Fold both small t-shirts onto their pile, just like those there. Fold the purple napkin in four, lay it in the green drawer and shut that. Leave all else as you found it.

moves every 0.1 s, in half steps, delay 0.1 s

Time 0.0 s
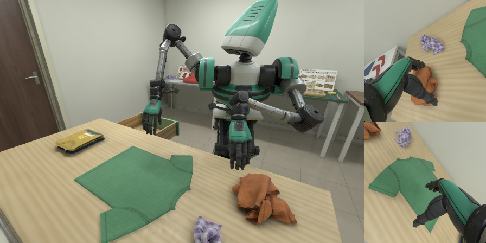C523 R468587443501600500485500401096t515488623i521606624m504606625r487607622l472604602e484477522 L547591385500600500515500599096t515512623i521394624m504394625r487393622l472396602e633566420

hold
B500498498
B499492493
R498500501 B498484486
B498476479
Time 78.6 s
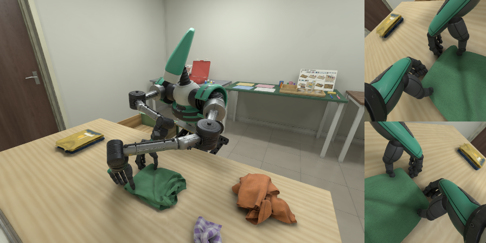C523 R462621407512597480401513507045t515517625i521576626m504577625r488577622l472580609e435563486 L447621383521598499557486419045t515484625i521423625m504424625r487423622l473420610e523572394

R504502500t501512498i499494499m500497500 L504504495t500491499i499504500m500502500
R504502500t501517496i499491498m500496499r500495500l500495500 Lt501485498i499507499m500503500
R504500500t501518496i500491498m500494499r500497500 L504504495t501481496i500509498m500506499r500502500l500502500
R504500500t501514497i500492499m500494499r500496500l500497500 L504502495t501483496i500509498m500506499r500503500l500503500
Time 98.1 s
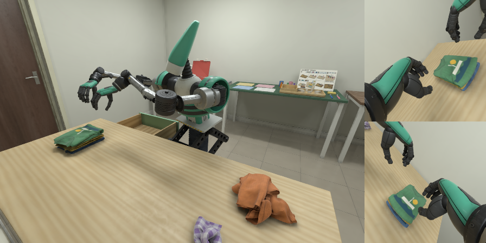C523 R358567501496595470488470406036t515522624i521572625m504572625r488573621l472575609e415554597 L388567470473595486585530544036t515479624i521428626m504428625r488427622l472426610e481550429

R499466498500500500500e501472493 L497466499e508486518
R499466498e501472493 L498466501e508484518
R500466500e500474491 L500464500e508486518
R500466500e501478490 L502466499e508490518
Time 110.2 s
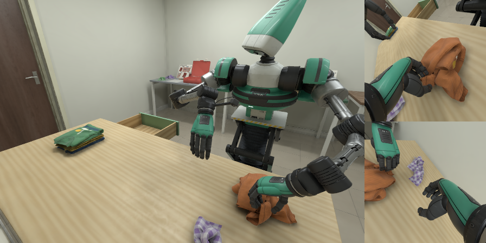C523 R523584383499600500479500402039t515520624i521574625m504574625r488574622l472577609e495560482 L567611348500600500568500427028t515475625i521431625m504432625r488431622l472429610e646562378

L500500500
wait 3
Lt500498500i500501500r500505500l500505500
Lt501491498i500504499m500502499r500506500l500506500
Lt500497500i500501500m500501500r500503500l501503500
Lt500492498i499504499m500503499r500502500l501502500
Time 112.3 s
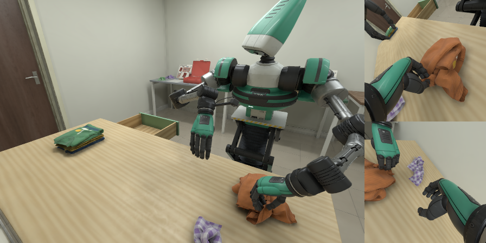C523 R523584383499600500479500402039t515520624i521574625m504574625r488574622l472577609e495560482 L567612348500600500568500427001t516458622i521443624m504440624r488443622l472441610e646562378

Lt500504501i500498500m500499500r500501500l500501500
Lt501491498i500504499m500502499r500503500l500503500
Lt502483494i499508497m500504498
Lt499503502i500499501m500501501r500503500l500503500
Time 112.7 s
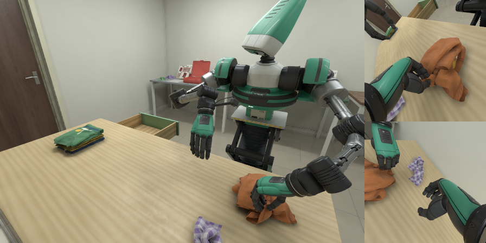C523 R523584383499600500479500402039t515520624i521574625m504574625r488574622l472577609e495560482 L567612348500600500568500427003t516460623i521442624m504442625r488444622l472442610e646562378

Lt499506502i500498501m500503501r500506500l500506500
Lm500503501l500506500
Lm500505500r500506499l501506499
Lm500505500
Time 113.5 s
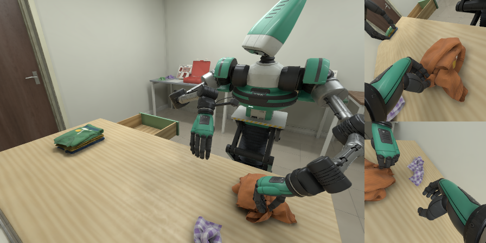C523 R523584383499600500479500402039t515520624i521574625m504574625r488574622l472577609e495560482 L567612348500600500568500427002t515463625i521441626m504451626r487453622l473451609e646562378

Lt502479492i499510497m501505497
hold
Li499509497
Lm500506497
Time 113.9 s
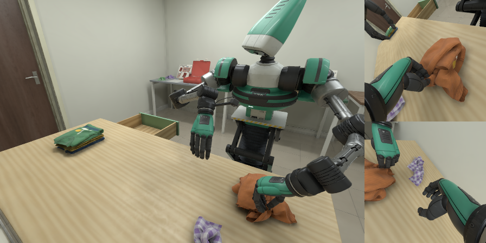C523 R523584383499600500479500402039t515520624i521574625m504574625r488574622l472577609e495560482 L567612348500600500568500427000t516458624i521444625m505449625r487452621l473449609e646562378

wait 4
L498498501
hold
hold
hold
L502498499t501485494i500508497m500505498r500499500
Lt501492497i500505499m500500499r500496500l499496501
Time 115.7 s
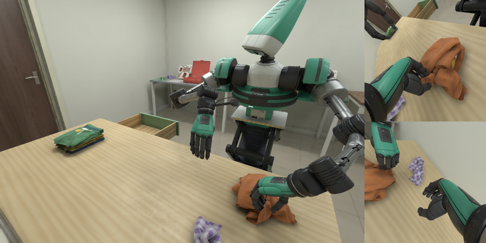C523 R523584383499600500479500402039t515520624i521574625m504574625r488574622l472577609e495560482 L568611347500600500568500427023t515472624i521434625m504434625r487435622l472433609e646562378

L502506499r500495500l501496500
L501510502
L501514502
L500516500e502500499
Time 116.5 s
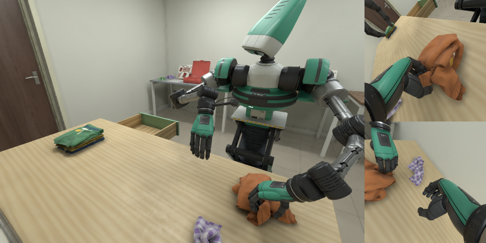C523 R523584383499600500479500402039t515520624i521574625m504574625r488574622l472577609e495561482 L568616347500600500568500427038t515480624i521427625m504427625r487426622l472424609e646562378

hold
hold
Lt500498500r500504500l500504500
Lt501493499i500502500m500501500r500505500l500505500
Lt500497500i500501500m500502500r500502500l500501500
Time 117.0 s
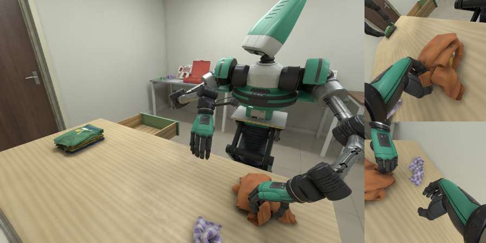C523 R523584383499600500479500402039t515520624i521574625m504574625r488574622l472577609e495561482 L568616347500600500568500427037t515478624i521427625m504427625r487429622l472427609e646563378

Lt500497500m500501500r500502500l500502500
Lt500491498i500505499m500503499r500502500l500502500
Lt500499500i500500501m500501500r500501500l500501500
Lt500496499i500502500m500502500r500502500l500502500
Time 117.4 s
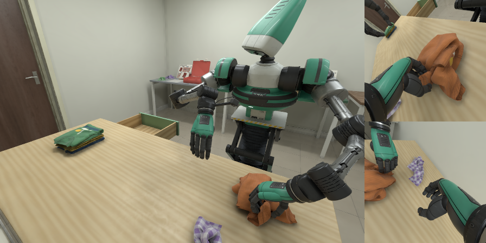C523 R523584383499600500479500402039t515520624i521574625m504574625r488574622l472577609e495561482 L568616347500600500568500427026t515471623i521430625m504430625r487432622l472430609e646563378

Lt500503501r500501500l500501500
Lt500501500m500500501r500503500l500503500
Lt501493499i500505500m500501500
Lt500502500i500500501m499500500r500499500l501500500
Lt500495499i500502500m500503499r500501500l500502500
Lt501489497i500506498m500505499r500502500l500503500
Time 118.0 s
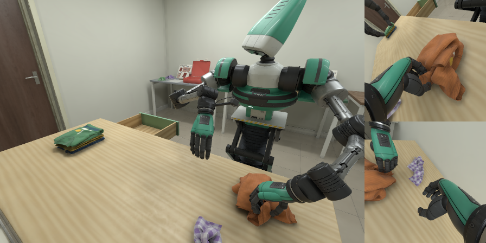C523 R523584383499600500479500402039t515520624i521574625m504574625r488574622l472577609e495561482 L568616347500600500568500427022t516469623i521433625m504431625r487434622l472432609e646563378

Lt501482495i500509498m500506499r500503500
Li500507498r500502500
Lt501492498i500505499m500504499r500503500l500502500
Li500504499m500504499r500503500l500503500
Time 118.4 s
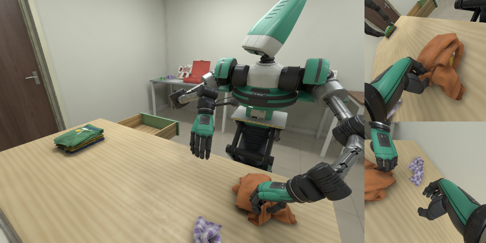C523 R523584383499600500479500402039t515520624i521574625m504574625r488574622l472577609e495561482 L568616347500600500568500427002t516455619i521440623m504437624r487437622l472435609e646563378

Lt500496499i500505499r500503500l500503500
Lt500495498m500503500r500503500l500503500
Lt500494498i499506498
Lr500502500l500502500
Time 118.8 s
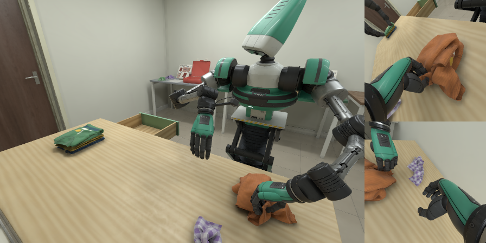C523 R523584383499600500479500402039t515520624i521574625m504574625r488574622l472577609e495561482 L568616347500600500568500427000t516454620i521440624m504441623r487441622l472439609e646563378

Li499507498m500502500
Lt501493497r500501500
Lr500501500l500501500
Li500508498r500501500
Lm500502500r500501500l500501500
Lt501492497r500501500
Li500508497r500501500l501501500
Lt501491497i500509497m501502499r500502500l501502500
R498498501499498498500 L501492502500498500500
R495494503495494496500 L502480503501496502500l500501500
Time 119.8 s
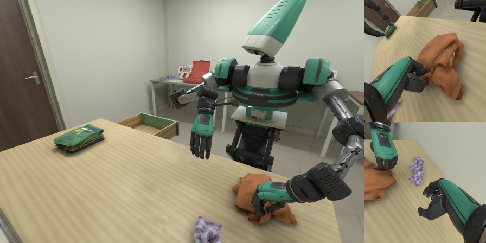C523 R523584383499600500479500402039t515520624i521574625m504574625r488574622l472577609e495561482 L568616347500600500568500427000t516454621i521441625m504444624r487444622l473442609e646563378

R491490508490490494500 L502470503501492502500t501491496
R489488509487488493500 L500466504502492503500i499510497m500503499
R489488509486488492500 L501460506502492503500
R486486508486488492500 L503458505504490503500
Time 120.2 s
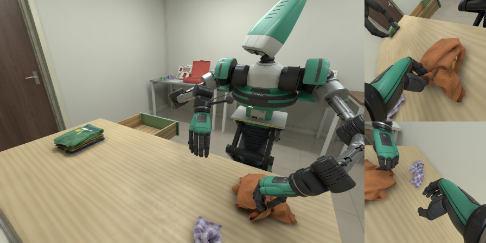C523 R522583383503600495485495401039t515520624i521574625m504574625r488574622l472577609e494561487 L568611348499600500571501430000t516453621i521440625m505443624r487445622l473443609e649562378

R484486509486486492500 L500454504504490503500t501490496r500501500l500501500
R484486509485484490500 L500452504504490503500
R485484511485484490500 L499448507504488503500
R485484511482484489500 L501446506504488503500i500511497m500503499
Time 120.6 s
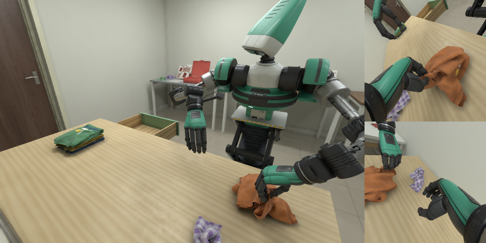C523 R519580385511598484496484401039t515520624i521574625m504574625r488574622l472577609e492560496 L568601349496600503576505436000t516454621i521441625m504444624r487446622l473444609e653560377

R486484508482482489500 L500444504503488505500
R484484509482482489500e495492532 L497442504503486505500e518482495
R486482508481482487500 L497440504505486504500t501489495m500504498r500501500l500501500
R488482507480482488500 L497436504504484507500
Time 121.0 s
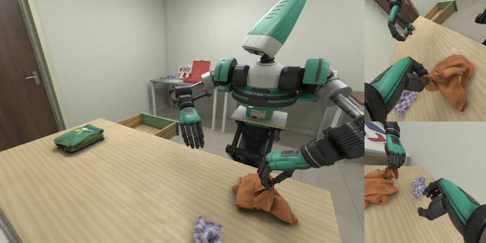C523 R516576386522594474507472404039t515520624i521574625m504574625r488574622l472577609e491559503 L568589350493600504582508444000t516454621i522441626m504444624r487446622l473444609e657558376

R487482505480480488500 L498434501503482510500m500503499
R490482503480480488500 L498434501504482511500
R494482501484486484500t500499500i500501500m500501500r500501500l500501500 L497432502505480513500
R496482500492498477500 L495430503505480513500t501488495
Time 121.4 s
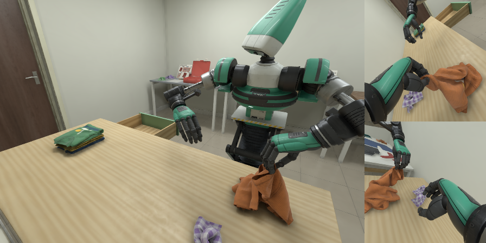C523 R514572387534587464517457411039t515520624i521574625m504574625r488574622l472577609e492561507 L567575351486599506588515455000t516454621i522442626m504445624r488447622l472445609e661555375

R496482500498508471500t500498500i500502500m500502500r500502500l500502500 L497430502505478513500
R497482502503512469500 L497430502506478515500e522484499
R496480500505514468500t500498500i500502500m500502500r500502500l500502500 L497428502504480516500i499511496m500503499
R497482499505514468500t500498500 L495428503503480514500r500501500l500501500
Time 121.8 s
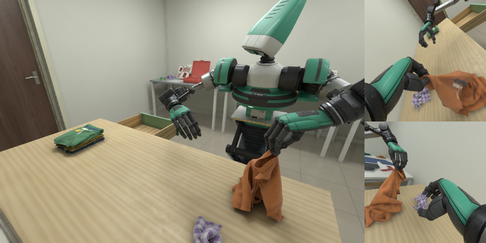C523 R513567387549577460505452413043t515518624i521576625m504576625r488576622l472578609e493563508 L566559351474596506592526470000t516454622i522441626m504445624r488447622l472445609e666552375

R497482499504514470500t500498500i500502500m500502500r500502500l500502500 L495428503505478513500m500504498
R498480501504514470500t500498500 L495428503505478513500
R498482501505514468500t500498500i500502500m500502500r500502500l500502500 L496430505503480514500
R498482501505514468500 L496432505503480514500
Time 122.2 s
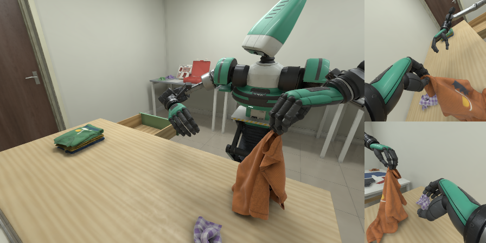C523 R513563387562566457485456411047t515516624i521578625m504578626r488578621l472581609e493563510 L564544352464593504592537486000t516454622i522441626m504445624r488448622l472446609e668549375

R498482501504514470500t500498500i500502500r500502500l500502500 L496434505503480514500
R498484501504514470500m500501500 L496434505501482513500
R498484501504514470500t500498500i500502500m500502500r500502500e495486516 L497436506499484514500
R498484501503514473500l501501500 L495438507497484515500e508480498
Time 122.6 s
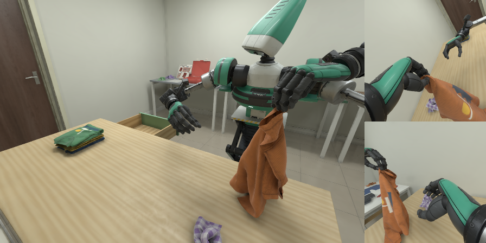C523 R513559387571551452466465413051t515514624i521580625m504580626r488580621l472583609e494562513 L563529352454589500589546500000t516454622i522441626m504445624r488448622l472446609e670546374

R500482500503512473500t501498500i500502500r500502500l501502500 L496440505497484515500
R498484501503512473500i500501500m500501500l500501500 L496444505498484513500
R500486500504512475500t500498500i500501500m500502500r500502500l500501500 L495446507498486513500
R500486500504512475500i500501500r500501500 L495448507498486513500
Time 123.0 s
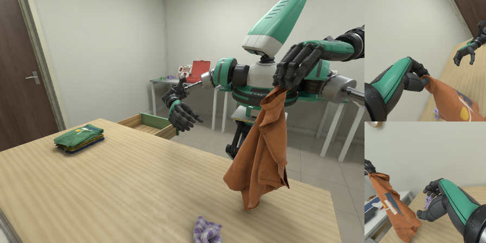C523 R513555386575537446451476416054t515512624i521582625m504581626r488582621l473584609e493559516 L562516353445583492583555510000t516454622i522441626m504445624r488448622l472446609e671542374

R499484503503510477500r500501500l500501500 L496452505500486512500
R501486502502510478500t500499500i500501500l500501500 L496454505499488510500
R500488500503510480500t500499500i500502500m500501500r500501500l500501500 L496456505499488510500
R500488500503508480500t500499500r500501500 L496460505499488510500
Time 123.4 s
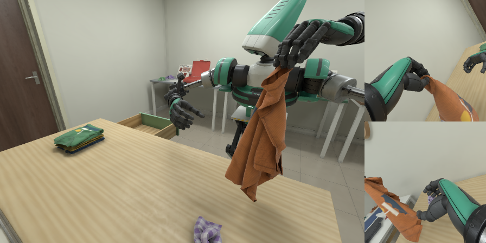C523 R513551386576526440441488420057t515511624i521583625m504583625r487583621l472586609e492556518 L560505354440578486577562517000t516453622i522441626m504445624r488448622l472446609e669539373

R501490502502508483500t500499500m500501500r500501500l500501500 L496464505498490508500
R501492502503508485500 L497466504498492508500
R501492502500506488500 L497476504499494507500
L499488503
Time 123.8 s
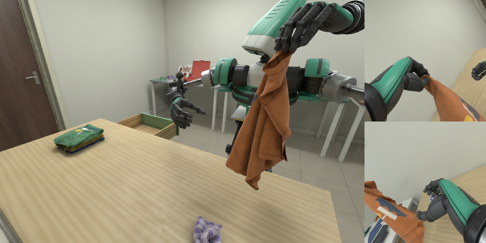C523 R513549386575517436435498424059t515510624i521584625m504584625r487584621l472587609e491552520 L559497355436574480571567522000t516453621i522441626m504445624r488448622l472446609e668537372

L501496502498498501500
hold
hold
hold
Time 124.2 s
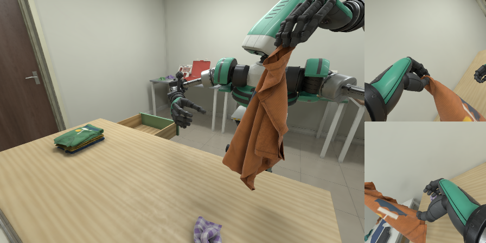C523 R513549386575515435435499424059t515510624i521584625m504584625r487584621l472587609e491552520 L559495355435573479569568523000t516453621i522441626m504445624r488448622l472446609e667536372

hold
hold
B500497500
B500490500
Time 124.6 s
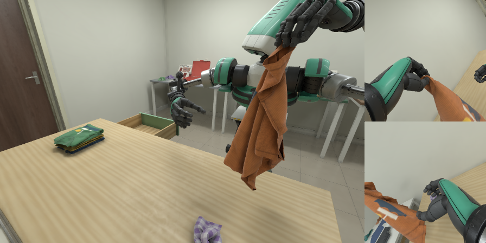C523 R513549386575515435435499424059t515510624i521584625m504584625r487584621l472587609e491552520 L559495355435573479569568523000t516453621i522441626m504445624r488448622l472446609e667536372

B500479501
B500469501
B501460501
B501453501
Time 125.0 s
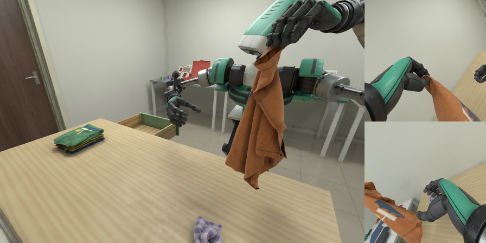C523 R507548390575515435435499424059t515510624i521584625m504584625r487584621l472587609e484552525 L553495359435573479569569523000t516453621i522441626m504445624r488448622l472446609e661536377

B500448502
B500445502
L501498502 B501443501
B501443501
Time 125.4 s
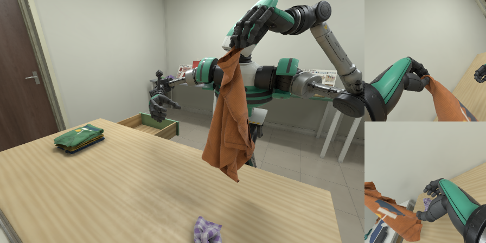C523 R488549402575515436435499424059t515510624i521584625m504584625r487584621l472587609e465552536 L534495371435573478569568523000t516453621i522441626m504445624r488448622l472446609e642536389

B500446501
B500451501
B501458501
B501466501
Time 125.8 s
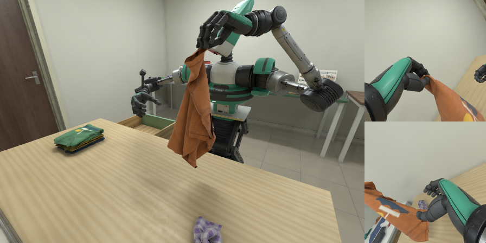C523 R468549414575515436435499424059t515510624i521584625m504584625r487584621l472587609e445552548 L514495383435573478569568523000t516453621i522441626m504445624r488448622l472446609e623536401

B500476501
B500486501
hold
hold
